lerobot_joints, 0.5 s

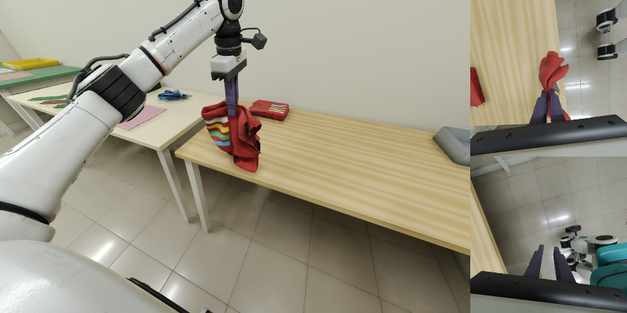R joints 127 82 -93 134 -61 111 -10, 266 -323 191, 0 0 -100, -92 39 0, 26. L joints 99 26 -66 57 78 -112 119, 602 244 229, 12 -1 -99, -99 0 -12, 8. Torso joints 275. Base. Head 24 40. Camera 147 35 454, 70 31 -64, 41 -91 0
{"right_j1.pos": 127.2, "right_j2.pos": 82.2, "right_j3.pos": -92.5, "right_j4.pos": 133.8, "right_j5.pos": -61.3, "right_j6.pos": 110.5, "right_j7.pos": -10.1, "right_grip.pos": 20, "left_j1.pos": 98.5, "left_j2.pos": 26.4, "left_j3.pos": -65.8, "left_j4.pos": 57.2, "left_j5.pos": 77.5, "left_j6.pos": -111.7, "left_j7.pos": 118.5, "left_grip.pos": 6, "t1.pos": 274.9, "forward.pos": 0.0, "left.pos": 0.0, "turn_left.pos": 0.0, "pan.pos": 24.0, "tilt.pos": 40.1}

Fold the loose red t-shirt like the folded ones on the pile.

{"right_j1.pos": 127.2, "right_j2.pos": 82.3, "right_j3.pos": -92.5, "right_j4.pos": 133.9, "right_j5.pos": -61.3, "right_j6.pos": 110.5, "right_j7.pos": -10.1, "right_grip.pos": 20, "left_j1.pos": 97.6, "left_j2.pos": 27.8, "left_j3.pos": -65.0, "left_j4.pos": 60.4, "left_j5.pos": 73.0, "left_j6.pos": -104.0, "left_j7.pos": 118.8, "left_grip.pos": 4, "t1.pos": 274.9, "forward.pos": 0.1, "left.pos": 0.0, "turn_left.pos": 0.0, "pan.pos": 24.0, "tilt.pos": 40.1}
